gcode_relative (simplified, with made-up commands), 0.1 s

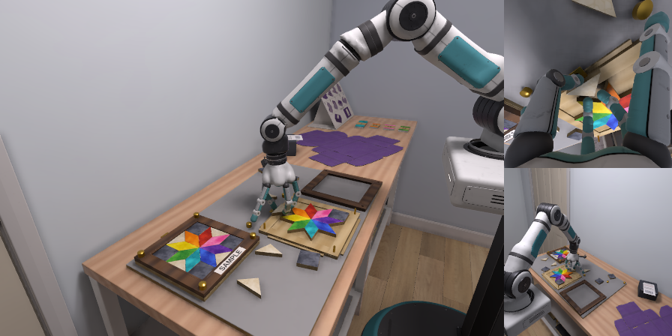R 588 199 42, -11 1 -99, -99 9 11, 32, tips 0 -24 147, 106 -34 136, 14 20 147, -14 19 146, -106 -35 135. Base. Camera 296 937 520, 43 -81 -40, -89 -46 -3

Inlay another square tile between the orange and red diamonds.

G91 G1 X-6.5 Y0.8 Z0.4 A0.0 B0.4 C0.0 S34.6
M100 (index) 1.5 -0.5 -1.5
M100 (little) -1.5 -0.5 -1.0
